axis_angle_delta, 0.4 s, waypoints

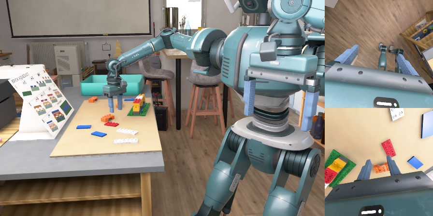R 223 -637 79, 0 -1 -100, 97 22 0, 44. L 402 272 302, 1 -1 -100, 0 -100 1, 110. Base. Camera 921 552 487, -61 -74 -29, -77 64 -2

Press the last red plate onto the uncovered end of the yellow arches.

right position: 3.4 1.1 -2.7; rotation: 0.01 -0.03 1.00 14.2
base: 0.0 0.0 0.0
